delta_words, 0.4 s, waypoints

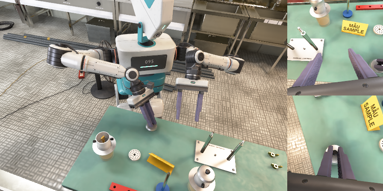R 74 666 501, 41 82 -40, -70 0 -71, 13. L 216 569 464, -7 77 -64, -99 0 11, 70. Base. Camera 699, 3 69 72, 100 -5 0

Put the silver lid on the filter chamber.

R left 97 up 105 near 43 cw 12 close 13 L right 0 B500500500
